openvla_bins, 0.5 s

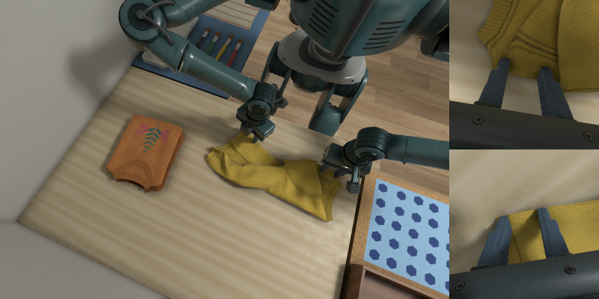R 86 -46 741, -2 37 93, 67 69 -27, 32. L 327 66 699, -1 38 93, -90 -40 16, 34. Base. Camera 684, 1 -38 -93

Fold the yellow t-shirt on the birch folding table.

128 129 128 128 128 128 65 128 128 129 128 128 128 61 128 128 128
